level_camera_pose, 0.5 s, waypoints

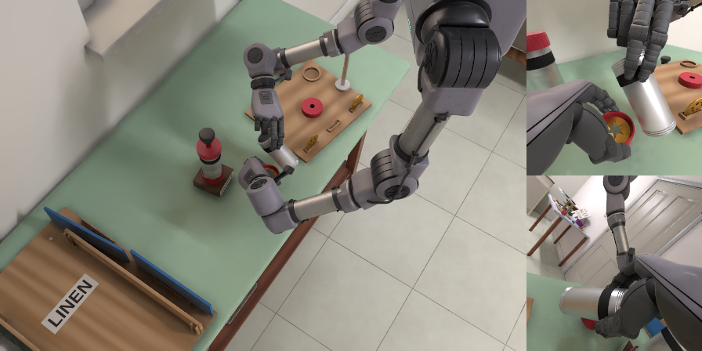R 18 1297 869, -3 86 -51, 25 -48 -84, 48, tips 15 13 125, 23 75 125, 5 76 125, -12 43 55, -28 40 51. L 6 1373 808, 37 86 36, 69 0 -72, 54, tips 15 -11 125, 23 -79 125, 5 -81 125, -12 -43 56, -28 -40 50. Base. Camera 1419, 0 86 50, 100 1 0
R504824467497586449525452416048t500500500i500500500m500500500r500500500l500500500 L502843452537586536569500428054t500500500i500500500m500500500r500500500l500500500 B500500500

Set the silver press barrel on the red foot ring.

R507820469487581443572469438033t505545485i498477494m500476492r500499500 L504847463540585533564500423039t503463491i498519496m500519495
